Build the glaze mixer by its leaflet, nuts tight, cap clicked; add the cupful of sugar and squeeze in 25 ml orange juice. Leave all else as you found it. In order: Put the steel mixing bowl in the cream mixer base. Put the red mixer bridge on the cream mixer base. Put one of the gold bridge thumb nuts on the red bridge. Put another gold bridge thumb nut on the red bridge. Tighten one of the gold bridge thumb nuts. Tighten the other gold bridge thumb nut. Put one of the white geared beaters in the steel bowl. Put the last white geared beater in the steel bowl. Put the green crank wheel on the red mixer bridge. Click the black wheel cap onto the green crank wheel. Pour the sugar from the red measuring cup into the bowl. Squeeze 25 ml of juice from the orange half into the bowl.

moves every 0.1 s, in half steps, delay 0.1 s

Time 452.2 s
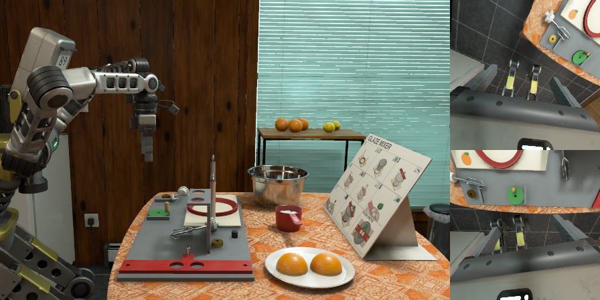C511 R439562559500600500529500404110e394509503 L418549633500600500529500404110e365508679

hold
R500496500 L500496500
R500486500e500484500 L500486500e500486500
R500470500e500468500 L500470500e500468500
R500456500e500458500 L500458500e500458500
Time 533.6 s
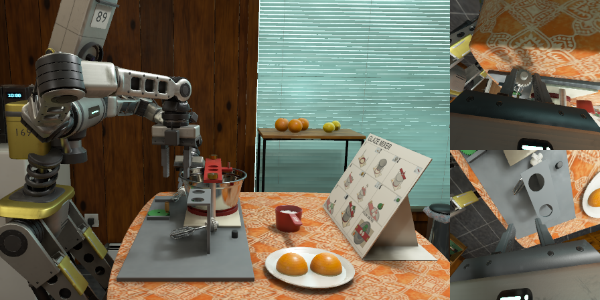C511 R468564509500600500599500483042e419502456 L459609634490579440599499484033e406534696

hold
hold
L500500500500500500466
hold
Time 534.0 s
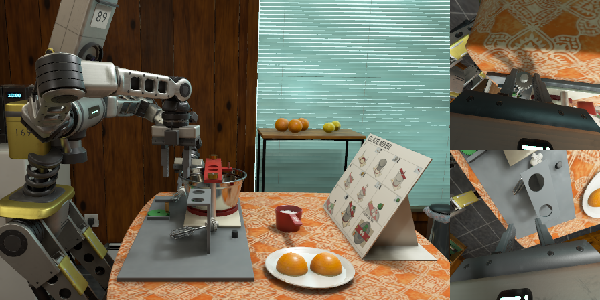C511 R468564509500600500599500483042e419502456 L459610633491579440599499484033e407535695

hold
hold
L500498500
L500484500
L502464500
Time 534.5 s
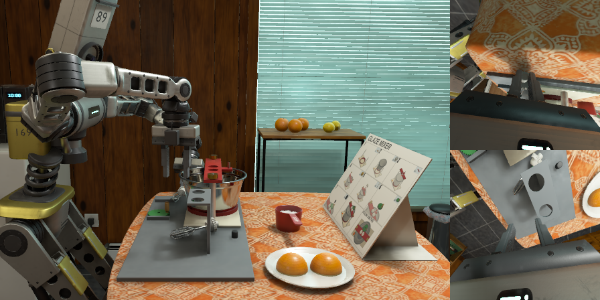C511 R468564509500600500599500483042e419502456 L459610633490579440599500484014e407535695

L504440498
L503422494502502496500
L509406487512510477500
L517396484524518458500
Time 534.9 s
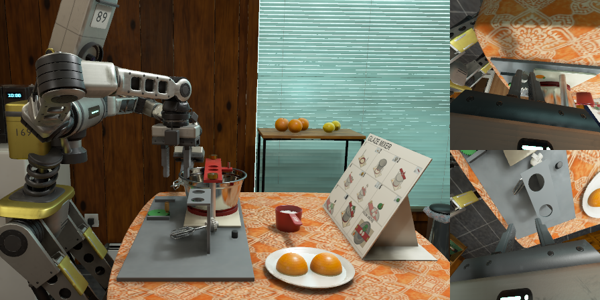C511 R468564509500600500599500483042e419502456 L460596632493581441598496482014e404532697

L520388482532524449500
L520386482534526449500e502460496
L520384482536526451500e513454491
L520384480540526452500
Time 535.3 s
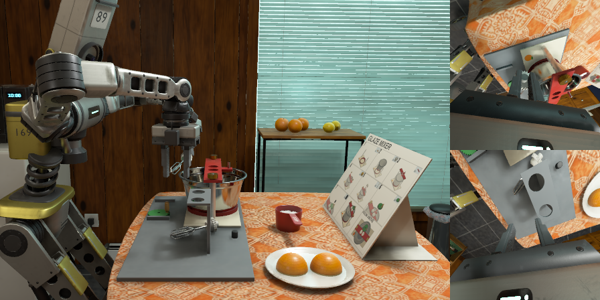C511 R467564509500600500599500483042e419502456 L464575629513590459589470464014e401524698

L522384480542524454500
L524384476542524456500
L529390463545526460500e554426455
L535402447549524462500e565414438
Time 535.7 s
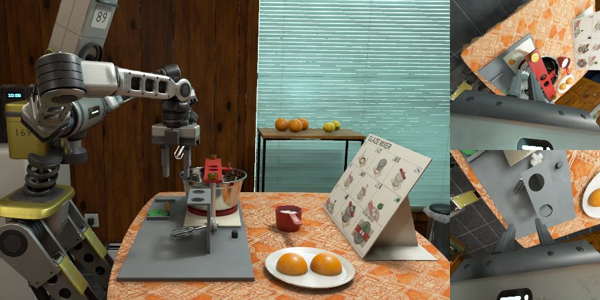C511 R467564509500600500599500483042e419502456 L469547623543589485563459435014e408513693

L546424426551522463500e577410413
L552450411553522465500
L554472403553520467500
L553488401553520469500
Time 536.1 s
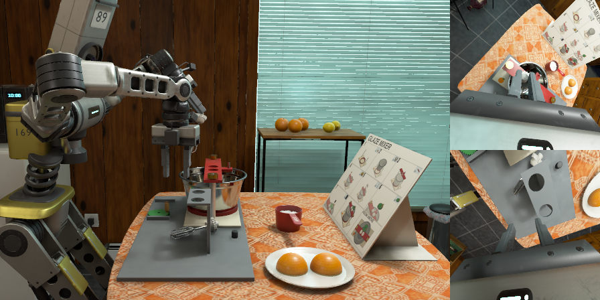C511 R468564509500600500599500483042e419502456 L479532607564576509541475412014e424495675

L546496412548516474500
L536500431538512479500
L521512460521506488500
L509524483
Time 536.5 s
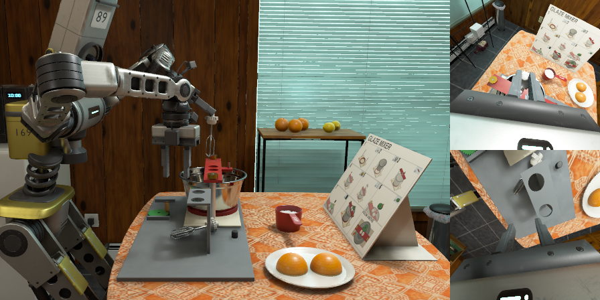C511 R468564509500600500599500483042e419502456 L488531589578558523529499404014e436486649

L502520498
L500508500
hold
hold
L502512500
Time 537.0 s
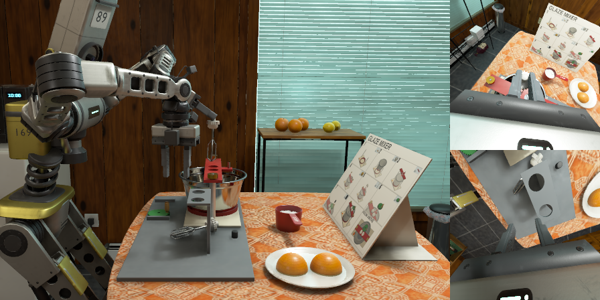C511 R467564509500600500599500483042e419502456 L488534589578557524529500404014e437487645

L502522500502500500500
L502524500
L500518500
L500516500
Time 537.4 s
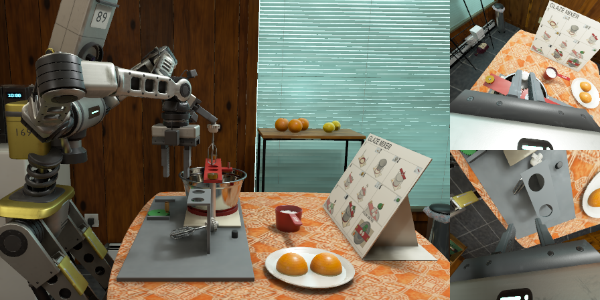C511 R468564509500600500599500483042e419502456 L489538588578557524529501404014e439489645

L500518500
L500526500
L500534500
L500544500
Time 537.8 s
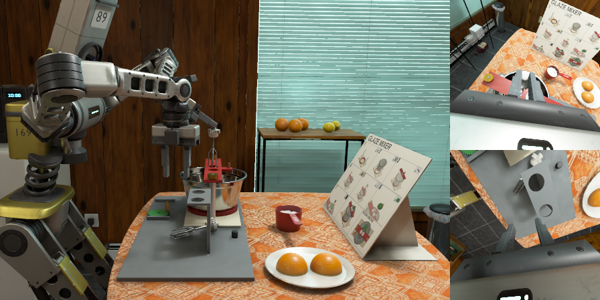C511 R468564509500600500599500483042e419502456 L489542588578557524529500404014e440490644

L498554500
L498556500
L500556500e515522487
L500552500e513520489
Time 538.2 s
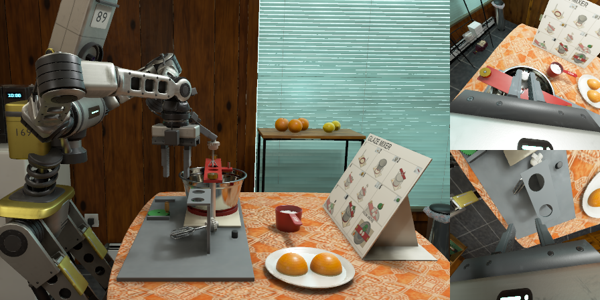C511 R468564509500600500599500483042e419502456 L489553589579557524529500404014e443495642

L500548500e513520489
L500538500
L500526500
L498522500
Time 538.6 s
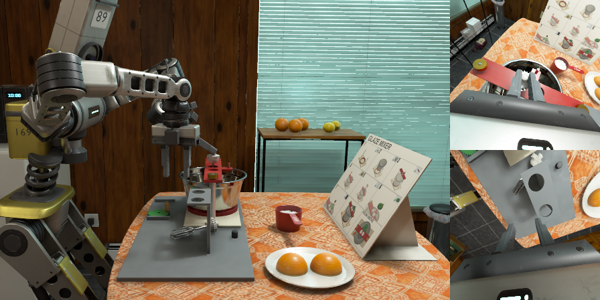C511 R468564509500600500599500483042e419502456 L489563589578557524529500404014e446499640

L500520500
L500520500
L500520500
L500512500
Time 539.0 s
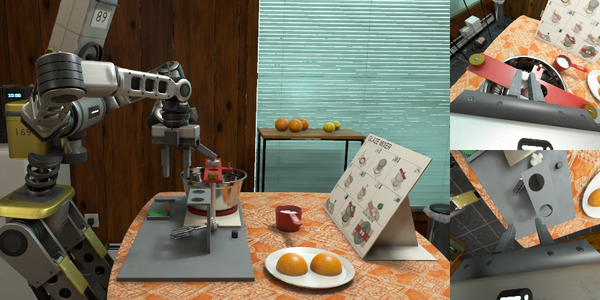C511 R468564509500600500599500483042e419502456 L489568589578557524529500404014e447502639

L500504500
hold
hold
R513500507502482504488 L500502500500500500518
R526500518505462508500
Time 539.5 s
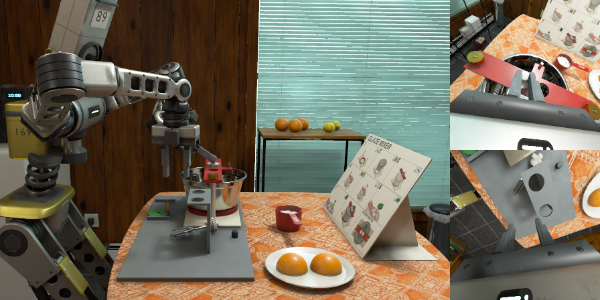C511 R467564509500600500599500483042e419502456 L489569589579557524529500404014e448503638

R541500530509440509500 L500500500
R550498538513424511500 L498498500
R556500541517416511500 L486488495
R558500541521412510500 L471478495498500502500
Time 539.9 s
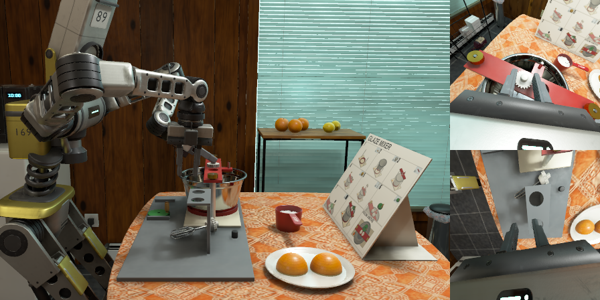C511 R475564515492600505597507525030e428502462 L489569588579557524529500404032e448503638

R556504541523412508500 L459474512499500506500
R554510541525414506500 L453476538497500514500
R550526540528414503500 L456486572491500531500
R545542534532414503500 L461498598484500548500
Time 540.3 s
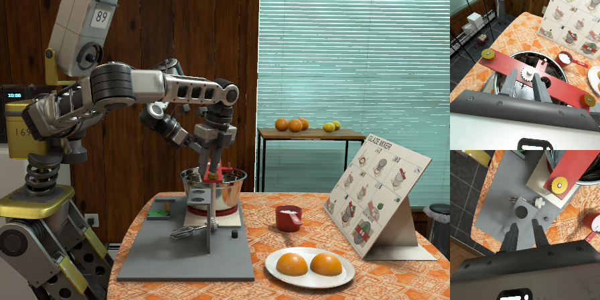C511 R488565524479597512562503579030e442507474 L481564591576561523529501404032e445499643

R537552529534416501500 L461504608483500556500
R530558525536416499500 L461504608483500558500
R528562520538418497500 L461500608483498558500
R526564520540422496500 L461500608483498558500
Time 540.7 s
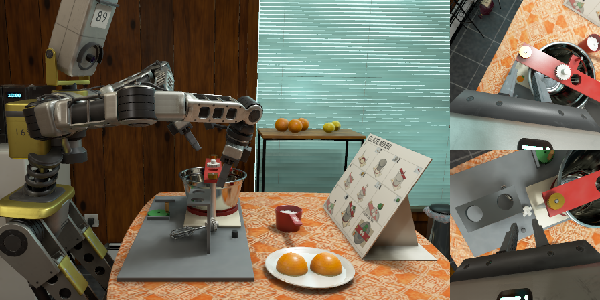C511 R496575531468593519503481598030e451519485 L472564613547587515529500404032e430502674

R520566520536434497500 L465500598485500552500
R512564519528450498500 L467498583486500545500
R501554514516472497500 L476498564489500535500
R491542511 L484498544494500525500
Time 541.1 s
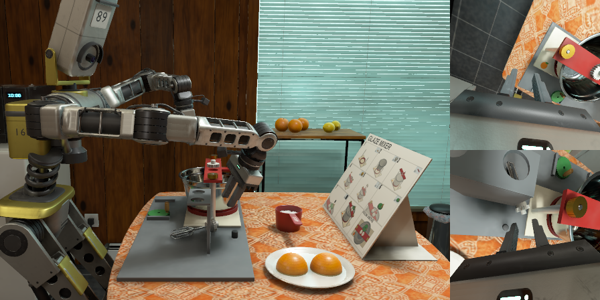C511 R500589535458587525458457580030e456531497 L464564634511599503529500404032e414510689

R492524505 L490500523
L497500508500500504500
R500500500
hold
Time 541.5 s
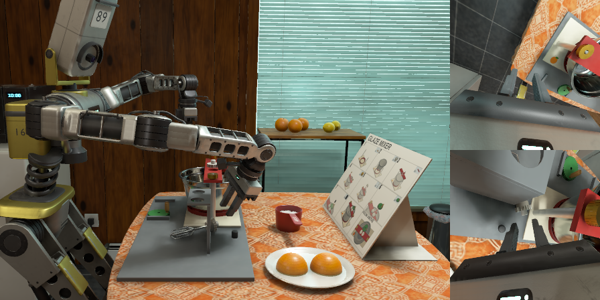C511 R499595536458587525454456577030e456534497 L462564640500600500529500404032e411512691

R498502502
R491516507
R483534512
R479542512498500502500e498510496
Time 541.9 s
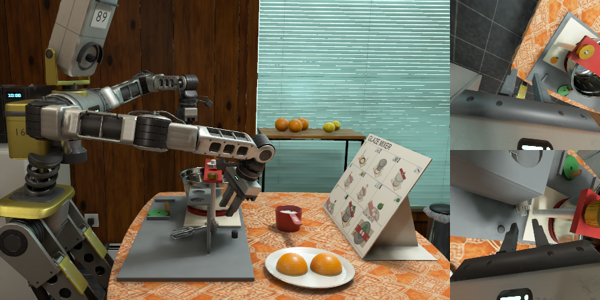C511 R499595537458587525455456578030e456535496 L462564640500600500529500404032e411512691

R479542512 Le498492498
R485532509
R489524507
R494512505
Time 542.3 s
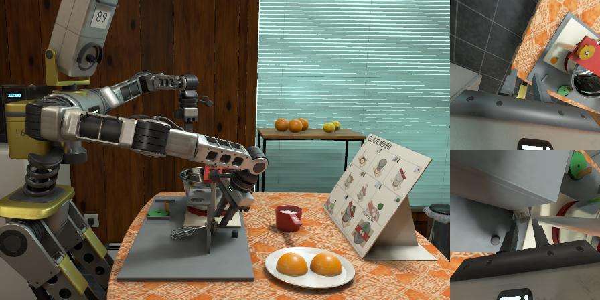C511 R494605539457587524455457578030e455537495 L462564640500600500529500404032e411511691

hold
hold
R500500500500500500470
hold
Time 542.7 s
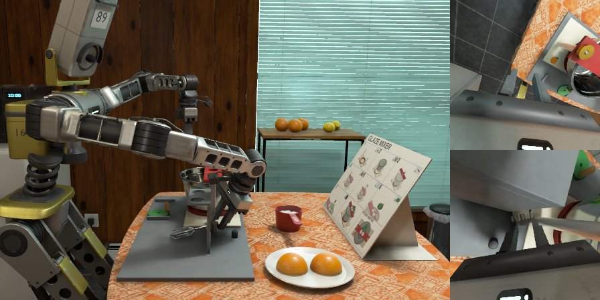C511 R493606540457587524455457578030e455538495 L462564640500600500529500404032e411511691

hold
hold
R500496500
R504486498502502498500
R508474497503502494500
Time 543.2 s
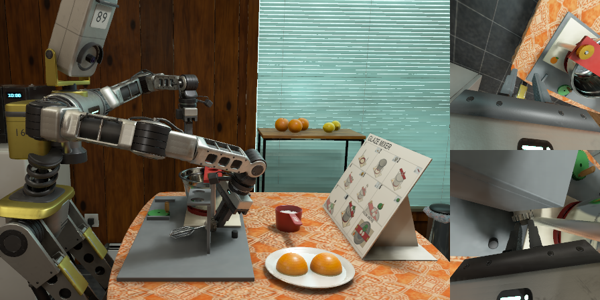C511 R493606540457587524455457578014e455538495 L462564640500600500529500404032e411511691

R510470497507502487500
R512470499509502483500
R516464503509506483500
R522460502509510483500
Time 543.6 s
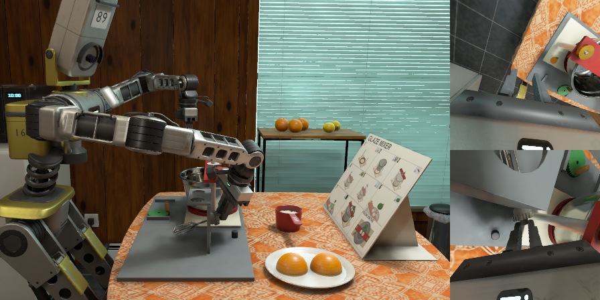C511 R496599540467590529452457577014e453534489 L462564640500600500529500404032e411511691

R528452503508516481500
R533444507508522479500
R537436513508526479500
R541432512508524477500
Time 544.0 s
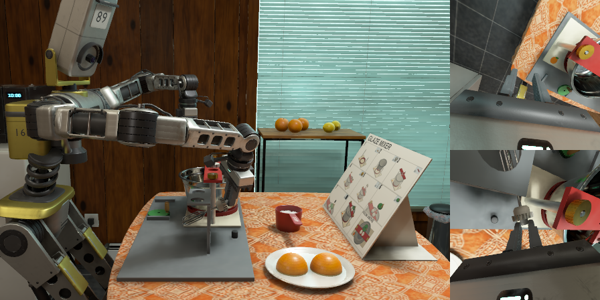C511 R501590541482591537456459580014e450529482 L462564640500600500529500404032e411511691

R543422512508518473500
R541414512507508469500
R539412511507498469500
R537414511509490469500
